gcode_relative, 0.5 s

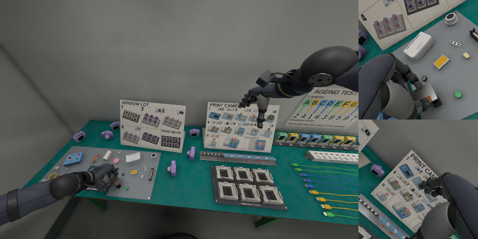R 451 -307 387, 0 0 -100, 100 0 0, 96, tips 15 -12 123, 21 106 124, 4 106 125, -13 107 122, -28 104 102. L 419 276 59, -3 -13 -99, -98 20 0, 8, tips 15 -31 124, 15 -63 125, 6 -45 63, -10 -43 56, -22 -42 51. Base. Camera 134 -9 657, 76 -8 -65, -11 -99 0

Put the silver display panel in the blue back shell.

T2 G91 G1 X32.6 Y82.8 Z-3.7 A-0.8 B-0.1 C-0.4 S0.0
